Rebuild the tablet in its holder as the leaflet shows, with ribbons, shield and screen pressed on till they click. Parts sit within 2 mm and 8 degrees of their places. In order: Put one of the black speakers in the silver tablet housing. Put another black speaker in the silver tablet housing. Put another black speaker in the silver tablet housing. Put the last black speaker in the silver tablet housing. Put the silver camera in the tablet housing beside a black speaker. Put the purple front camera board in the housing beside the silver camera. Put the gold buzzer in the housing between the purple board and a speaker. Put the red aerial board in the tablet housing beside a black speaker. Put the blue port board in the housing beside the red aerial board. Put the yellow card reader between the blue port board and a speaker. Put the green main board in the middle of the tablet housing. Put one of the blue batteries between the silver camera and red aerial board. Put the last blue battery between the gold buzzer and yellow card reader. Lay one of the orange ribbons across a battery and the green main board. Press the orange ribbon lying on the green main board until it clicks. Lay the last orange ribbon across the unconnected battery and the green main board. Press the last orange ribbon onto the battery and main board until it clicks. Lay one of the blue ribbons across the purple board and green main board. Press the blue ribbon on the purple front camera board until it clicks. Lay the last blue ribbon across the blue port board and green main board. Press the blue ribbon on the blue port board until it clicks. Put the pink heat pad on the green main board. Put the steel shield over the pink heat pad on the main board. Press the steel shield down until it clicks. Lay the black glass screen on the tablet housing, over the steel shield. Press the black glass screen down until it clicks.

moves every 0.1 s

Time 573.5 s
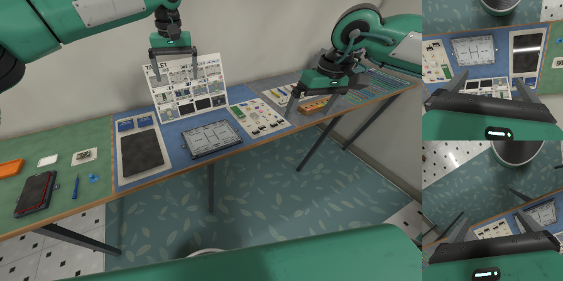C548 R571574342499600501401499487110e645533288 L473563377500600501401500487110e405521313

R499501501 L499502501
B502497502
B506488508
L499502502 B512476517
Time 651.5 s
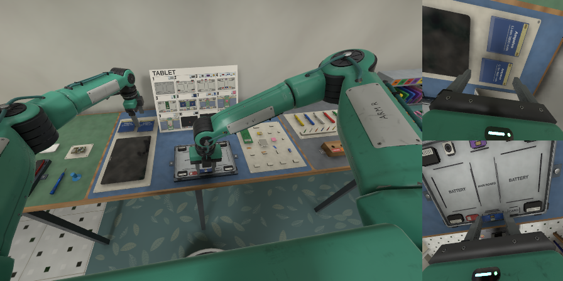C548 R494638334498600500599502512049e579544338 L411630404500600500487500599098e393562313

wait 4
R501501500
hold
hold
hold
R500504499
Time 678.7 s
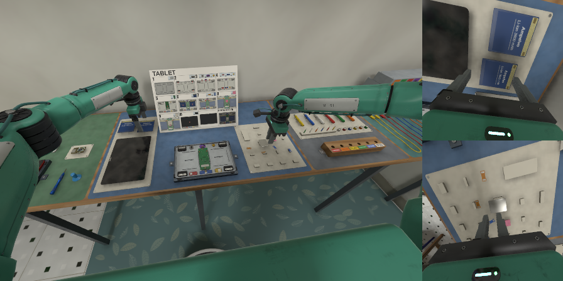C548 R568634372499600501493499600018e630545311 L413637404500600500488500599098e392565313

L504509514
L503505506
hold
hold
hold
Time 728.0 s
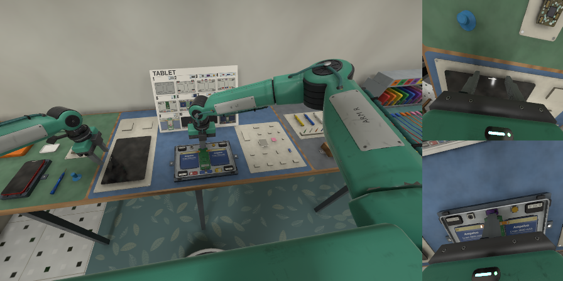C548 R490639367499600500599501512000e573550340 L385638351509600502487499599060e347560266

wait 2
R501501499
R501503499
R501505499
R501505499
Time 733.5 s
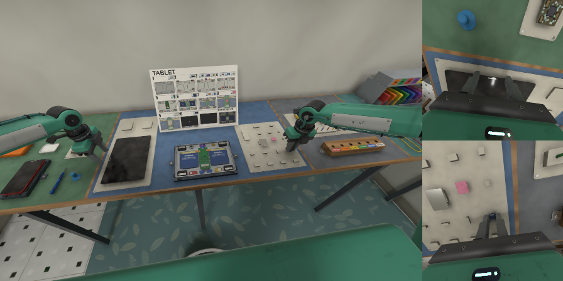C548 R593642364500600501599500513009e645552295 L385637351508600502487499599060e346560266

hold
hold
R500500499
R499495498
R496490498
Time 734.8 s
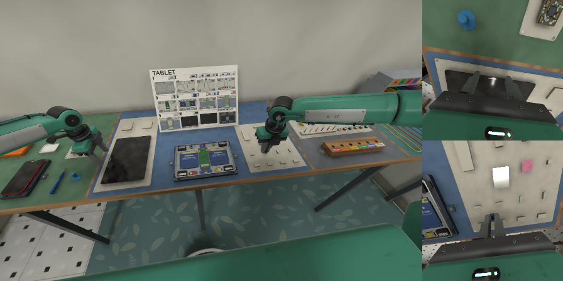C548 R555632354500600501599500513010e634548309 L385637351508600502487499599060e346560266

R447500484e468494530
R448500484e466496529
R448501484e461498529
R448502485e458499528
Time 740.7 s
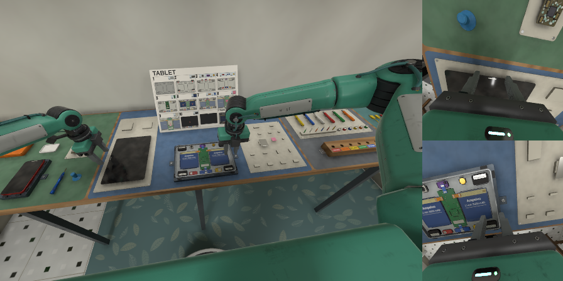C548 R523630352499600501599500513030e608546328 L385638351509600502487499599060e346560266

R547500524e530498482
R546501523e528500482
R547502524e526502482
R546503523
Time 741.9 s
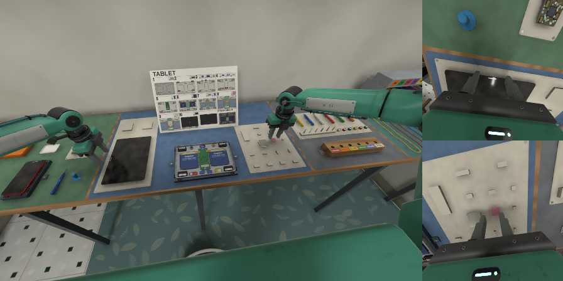C548 R577637380499600500599501512030e632551311 L385638351508600502487499599060e346560266

hold
R501500501
hold
R500501499
hold
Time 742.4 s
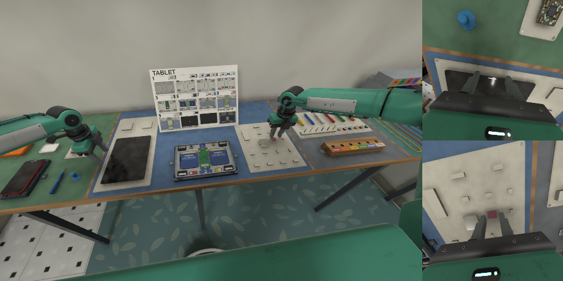C548 R579637381500600501599500512030e632551311 L385637351508600502487499599060e346560266

hold
hold
R499500499
hold
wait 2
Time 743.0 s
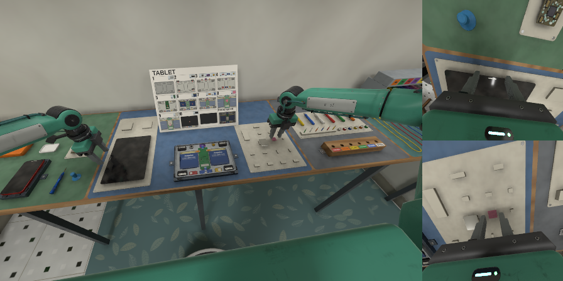C548 R578637381500600501599500512030e632551311 L385637351508600502487499599060e346560266

R500506499
R500510499
R500511499
R500508499
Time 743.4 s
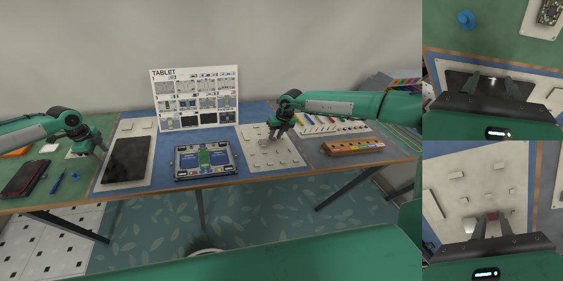C548 R578641381500600501599500512030e631552312 L385637351508600502487499599060e346560266

R500505498
hold
R500501499
R500501500500500500491
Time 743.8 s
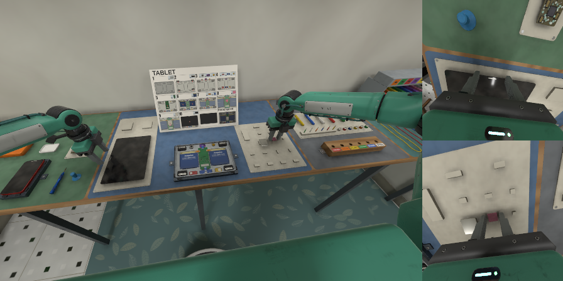C548 R578642381500600501599500512030e631553312 L385637351508600502487499599060e346560266

hold
R500500499
R501500499500500500497
R501500499
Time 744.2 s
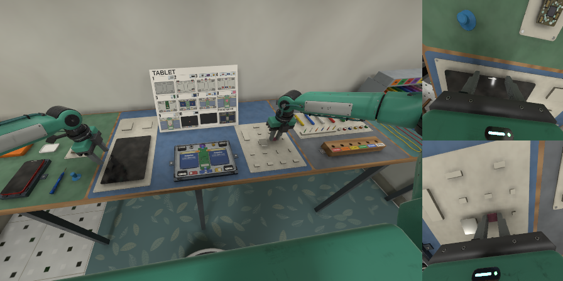C548 R578642381500600501599500512021e631553312 L385637351508600502487499599060e346560266

hold
R500499499500500500496
R499495499500500500509
R496490498500500500490
R485486493500500500509
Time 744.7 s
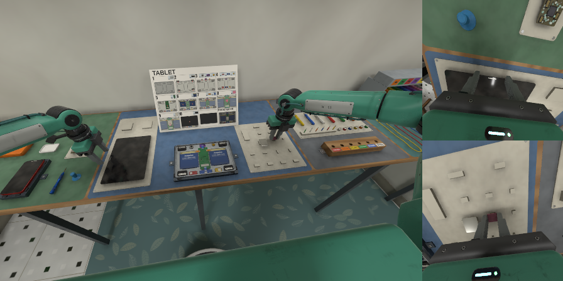C548 R578639381500600501599500512021e631552312 L385637351508600502487499599060e346560266

R472485488
R460487485
R452490482e484491514
R449493480e478491518
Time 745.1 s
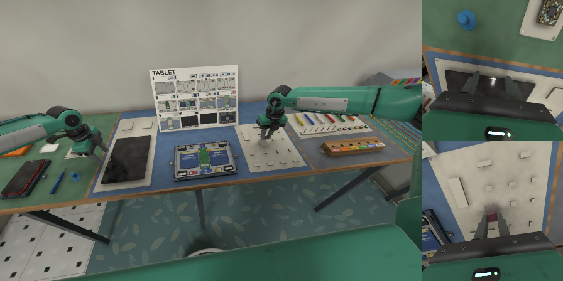C548 R562634375500600501599500512021e627550316 L385638351508600502487499599060e346560266

R448495480
R448498480
R448498480
R448500480e468497520
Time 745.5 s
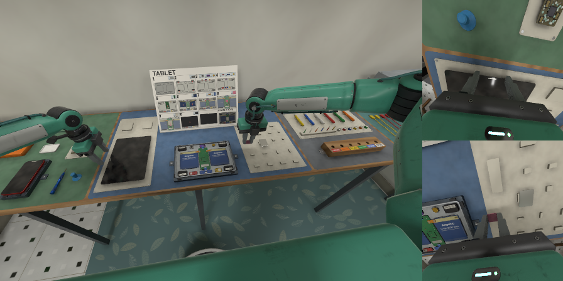C548 R539633367500600500599500512021e616548324 L385638351508600502487499599060e346560266

R447501480e463497521
R448502480e461499520
R448503480e462501518
R449505480e459504517
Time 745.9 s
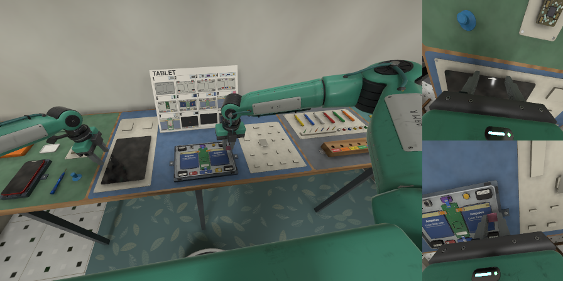C548 R516633359500600500599500512021e600547333 L385638351508600502487499599060e346560266

R451507481e458504515
R456509483e461504512
R463509485
R474508489
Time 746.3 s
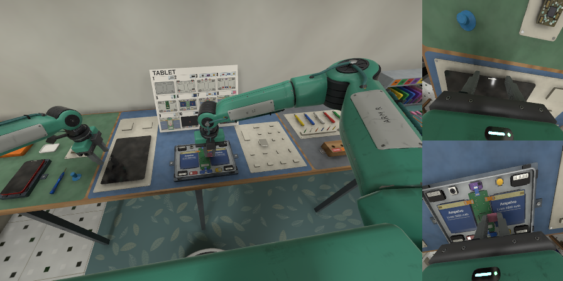C548 R497636352500600500599500512021e583549338 L385638351509600502487499599060e347560266

R485507494
R494504497
hold
hold
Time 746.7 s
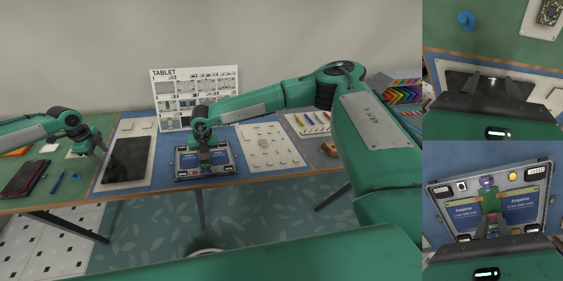C548 R492638350500600500599500512021e579550339 L385637351509600502487499599060e347560266

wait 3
R502501500
hold
hold
R501500499
hold
hold
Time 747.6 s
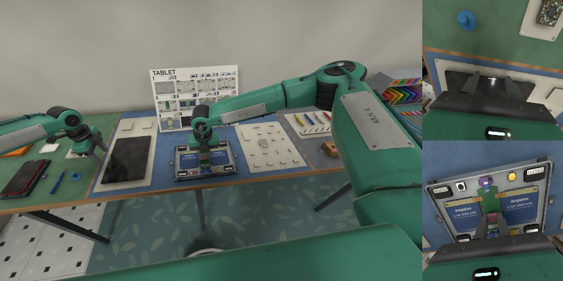C548 R493638350500600500599500512021e579550339 L385637351509600502487499599060e347560266

R501503499501500500500
R501505500
R501505499
R501504499
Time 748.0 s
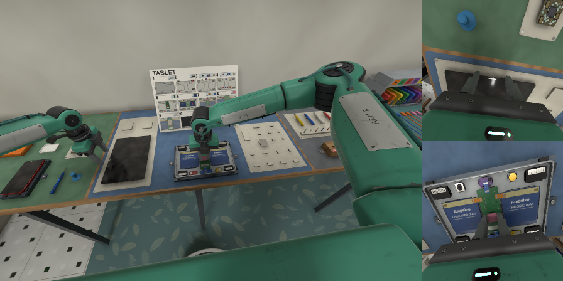C548 R493639350500600501599500512021e579551339 L385637351509600502487499599060e347560265

hold
hold
hold
R501501500500500501510
hold
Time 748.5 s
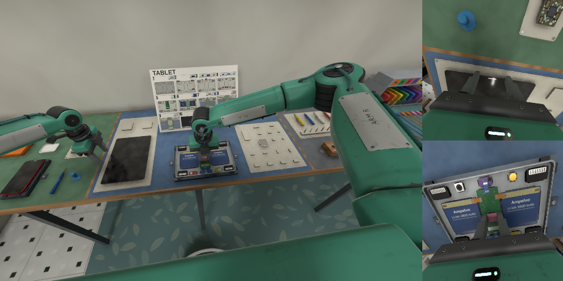C548 R493640350499600501599501512031e579551339 L385637351509600502487499599060e347560266

R501500499
R500495499
R502489500
R513484504500500500493
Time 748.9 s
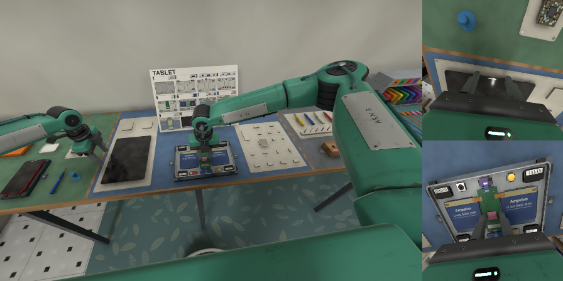C548 R494636351499600501599501513028e580550339 L385638351509600502487499599060e347560265

R526482508
R539484513500501500500
R548489516500501500519
R552494518e541494485
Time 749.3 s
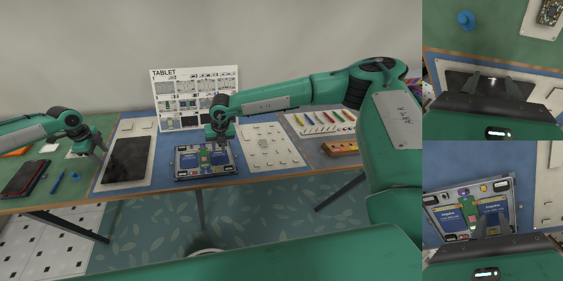C548 R511630357499600501599501512039e594547335 L385638351509600502487499599060e346560266

R553496518500501499500e541495483
R552498517e538497482
R552501517500501500500e536501481
R551503518500501500500e533502481
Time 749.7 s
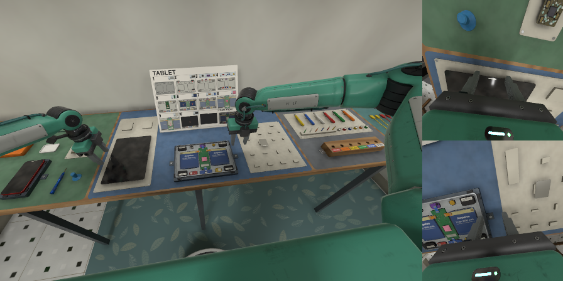C548 R533630365499600501599501510043e611546326 L385638351509600502487499599060e346560266

R551505518500501500500
R551507518
R550510517500501500500
R544513515
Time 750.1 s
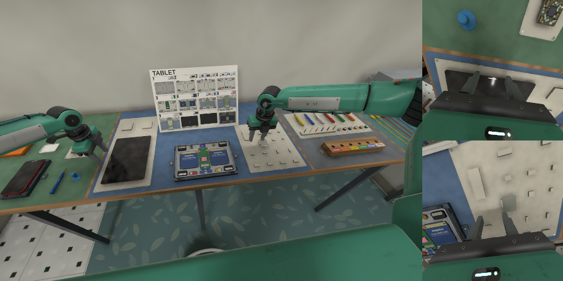C548 R553632372499600501600501509043e624548318 L385637351509600502487499599060e346560266

R536514512500501499500
R524512508
R514509504e502500498
R506506501
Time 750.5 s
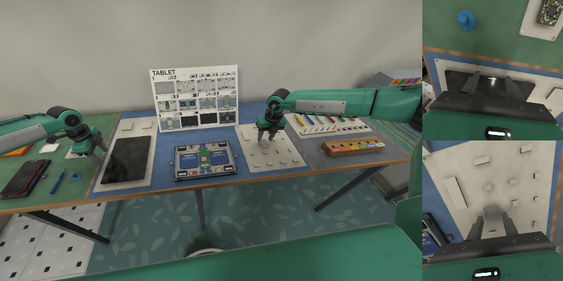C548 R564637376500600500600500508043e628550315 L385637351508600502487499599060e346560266

hold
hold
R500500499
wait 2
R499500499
hold
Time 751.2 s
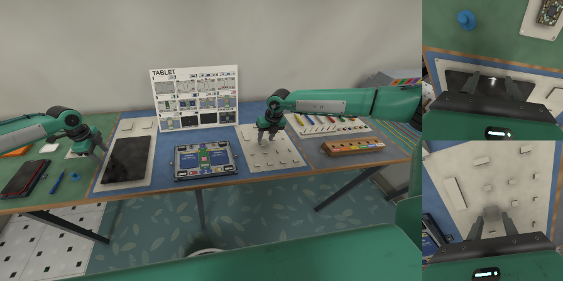C548 R564637376500600501600500508043e628550315 L385637351508600502487499599060e346560266

hold
hold
R500505499
R500510499
R500510500
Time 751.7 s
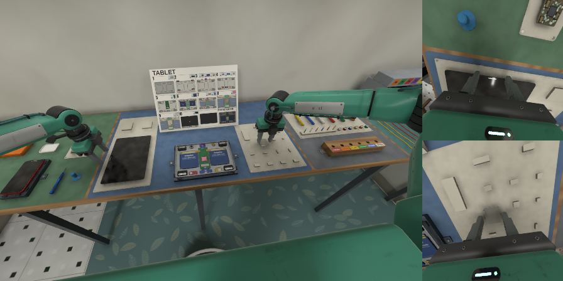C548 R564640376500600501600500508043e627551316 L385637351508600502487499599060e346560266

R500507500
R500505499
hold
hold
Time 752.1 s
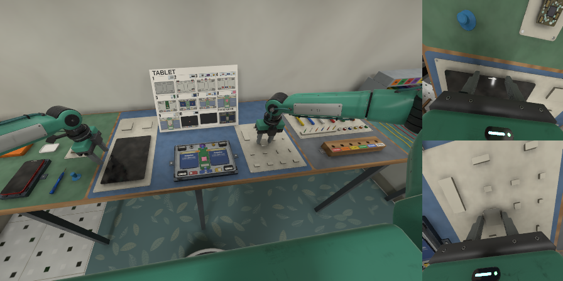C548 R564641376500600501600500508043e627552316 L385637351508600502487499599060e346560266

R500501499500500501490
hold
hold
hold
R501500499
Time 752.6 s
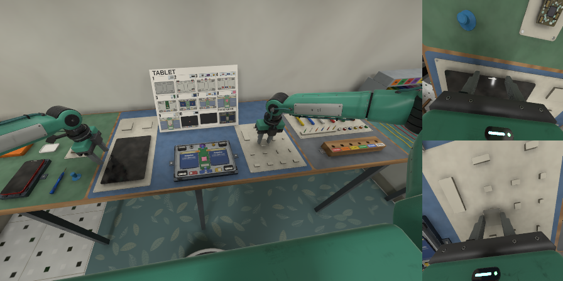C548 R564641376499600501600501508035e627552316 L385637351508600502487499599060e346560266

R500495499
R497490498
R486485494
R474484490
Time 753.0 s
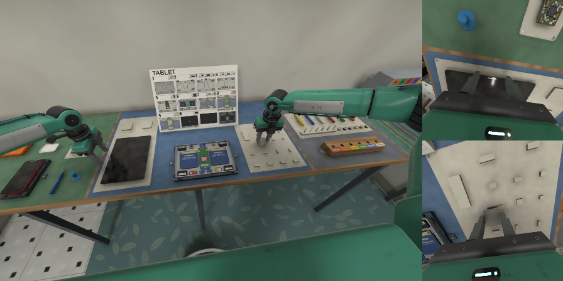C548 R560636374499600501600501508035e627551316 L385637351508600502487499599060e346560266

R462486486
R454490483500499500500e477490517
R451493481e473491519
R449495480500499500500
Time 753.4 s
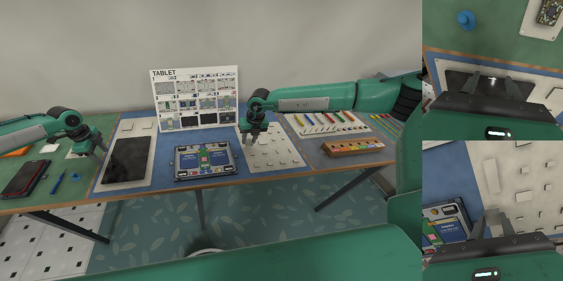C548 R543633368499600501600501509035e618547322 L385638351508600502487499599060e346560266

R449498480500499500500
R450500481500499500500
R450502481500499500500
R450503481e461500518
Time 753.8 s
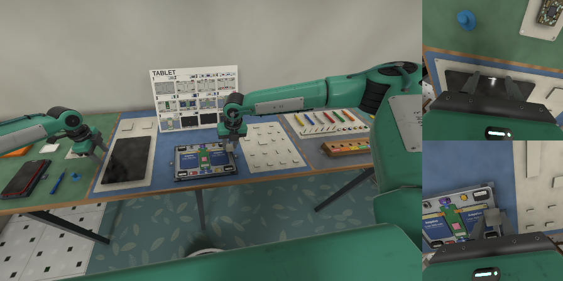C548 R518633359500600501599500511035e603548331 L385638351508600502487499599060e346560266

R451505481500499501500e460499516
R452506482
R457509483500499500500
R465510486
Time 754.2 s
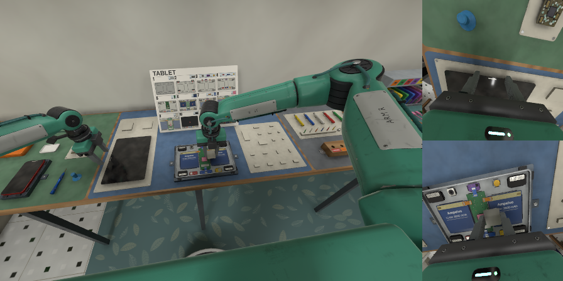C548 R500635353500600500599500512035e586549337 L385638351508600502487499599060e347560266

R476509490
R486507494
R495505497
hold
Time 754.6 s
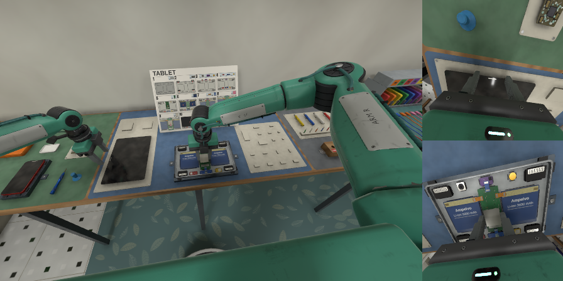C548 R492638350500600500599500512035e579551339 L385638351509600502487499599060e347560266

hold
hold
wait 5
R502503500499499500500
R502505500498499500500
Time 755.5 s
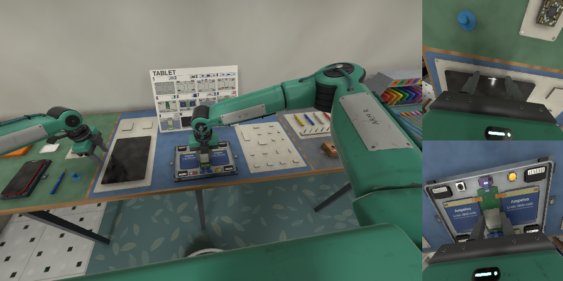C548 R493639350500600499599500513035e579551339 L385638351509600502487499599060e347560266

R501505500498500500500
R500503499
hold
R501501499
hold
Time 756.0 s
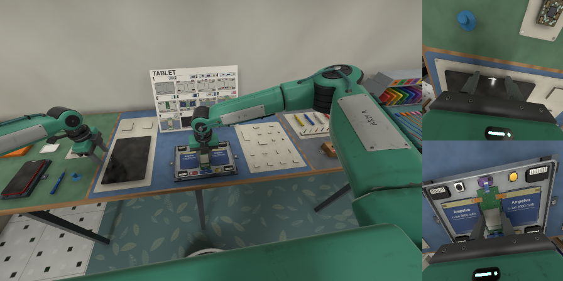C548 R493640350500600498599500513035e579553339 L385638351509600502487499599060e347560266

R501501499500500500503
hold
hold
R501498499502500500500
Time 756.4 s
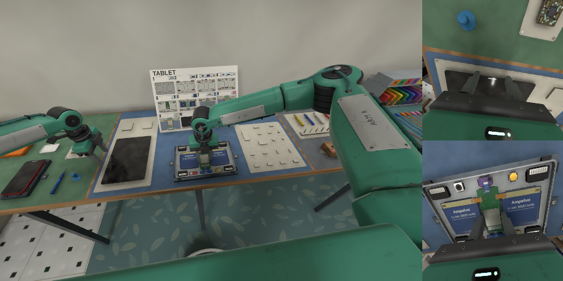C548 R493640350500600498599500513038e579553339 L385638351509600502487499599060e347560266

R501497499503500501461
R501497499
hold
hold
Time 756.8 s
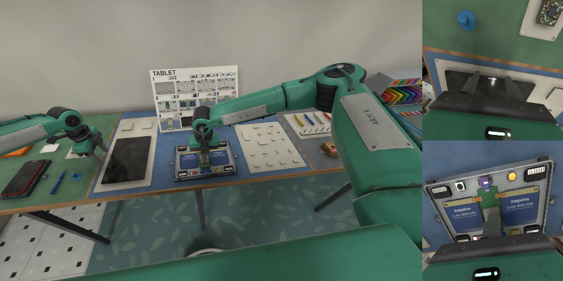C548 R493639350499600501599501513000e580552339 L385638351509600502487499599060e346560266

hold
R500502500
R500504500
R501506499
R501508499
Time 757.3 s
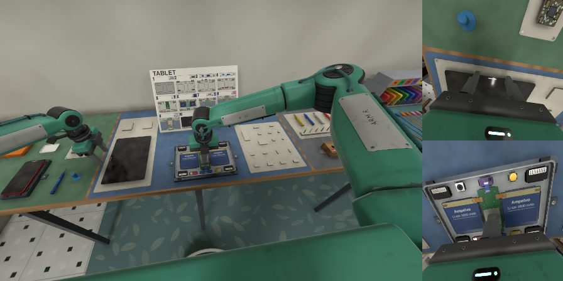C548 R493640350499600501599501513000e579552339 L385638351509600502487499599060e347560266

R501510499
R501512499
R502513499
hold
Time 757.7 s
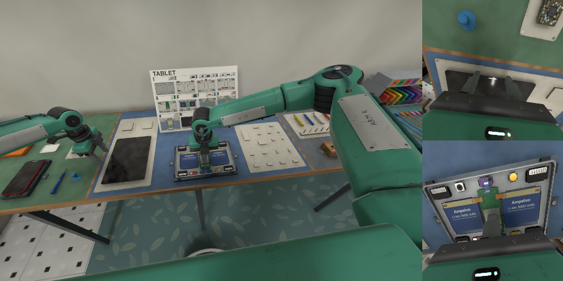C548 R492640351499600501599501513000e579553340 L385638351508600502487499599060e346561266

hold
R501506499
R501500499
R501495499
R499488499501498500500
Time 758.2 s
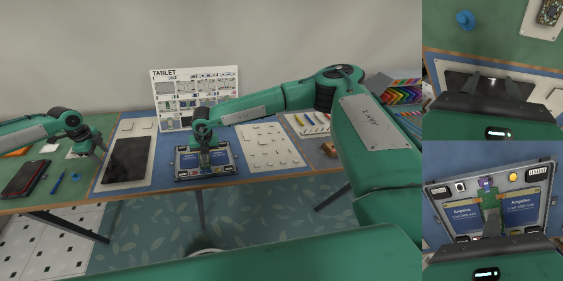C548 R493639350499600500599501513000e580552339 L385638351509600502487499599060e347560265

R490482500501491500500
R477481502501482500500
R464485504501472500500e469492503
R455489505502465501540
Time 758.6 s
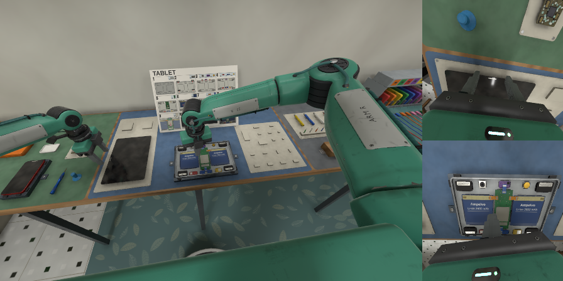C548 R483631351499600502593500538000e572548340 L385638351508600502487499599060e346560266

R451493506502461502540
R450496506502461502540
R450500505502461502537
R448503505502461502500
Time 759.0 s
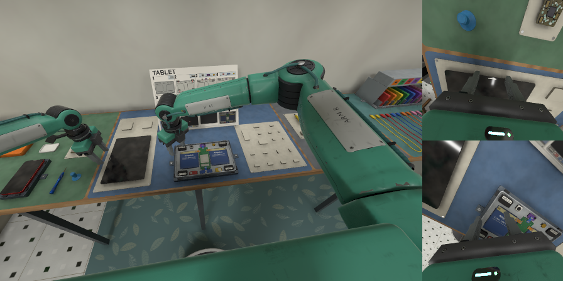C548 R464629354496600503563500578052e553551340 L385637351509600502487499599060e346560265

R448506505501461502500
R450509505501462503500
R456512504501465503500
R464514503501472502500
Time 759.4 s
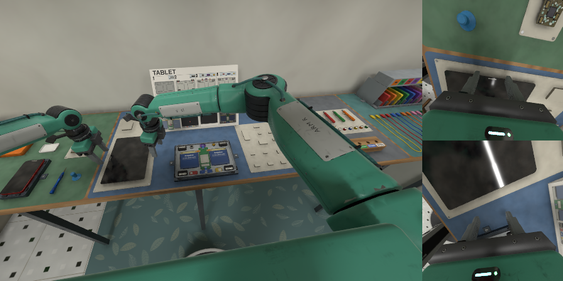C548 R440632357492600500504500600060e534559337 L385637351509600502487499599060e347560265

R476513502501482502500
R487511501500491501500
R496506501
hold
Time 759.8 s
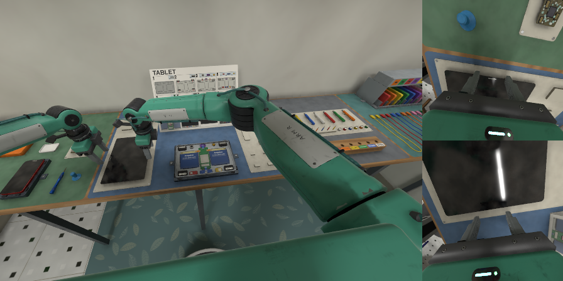C548 R433636357491600498487501599060e526563334 L386637351509600502487499599060e347560265

hold
R501501499
hold
hold
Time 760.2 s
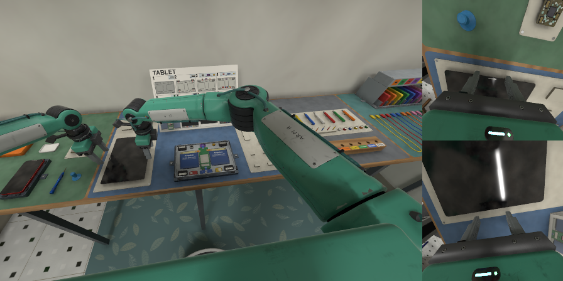C548 R433637357491600499487500599060e526563334 L386637351509600502487499599060e347560265

R500507500501500501500 L501507500
R500513500 L501513501
R500513499 L502513501
R500509499 L502508501e502499504
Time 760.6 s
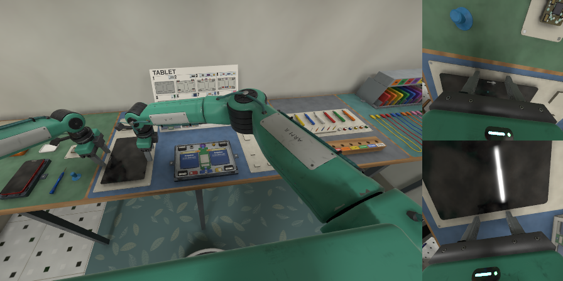C548 R432641357490600499487500599060e525566334 L386642351509600502487499599060e347562266

R500506499 L502505500
hold
R500502499 L502502499
R498500499 L503501500500499500500
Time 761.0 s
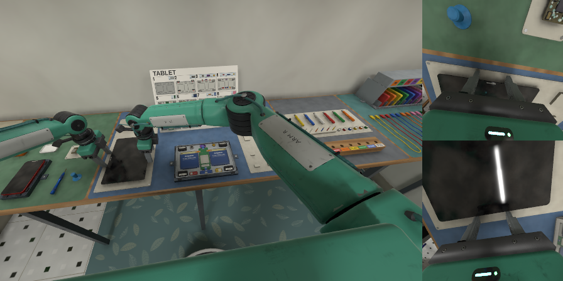C548 R432643358490600499487499599060e525567333 L386643351509600502487499599060e348562267

R496500498 L506500500
R495500498 L507499500500500500500
R495497497 L509496500
R498493496500502501500 L511493501500502499500
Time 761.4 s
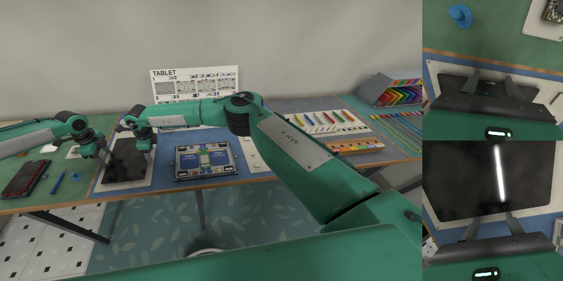C548 R432642358492600499487500599060e523567333 L386643351507600502486499599060e348562268

R506489493500507502500 L519490504500507498500
R516487489500511502500 L528487508500512498500
R526485485500516503500 L539485511500516498500
R532485482500520503500 L547485513500520498500
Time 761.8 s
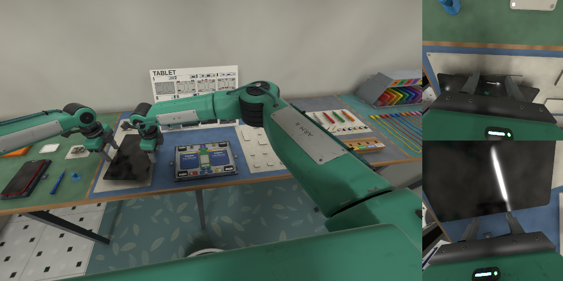C548 R442637353492600501506499600060e533562336 L396637355507600500505499600060e351561273

R536486480500523502500 L554487515500524498500e521496534
R538487480500525502500 L559489516500525498500e525494537
R537490481500526503500e537480505 L562491515499526497500
R536492481501526503500e536483504 L564493514499527497500e532502537
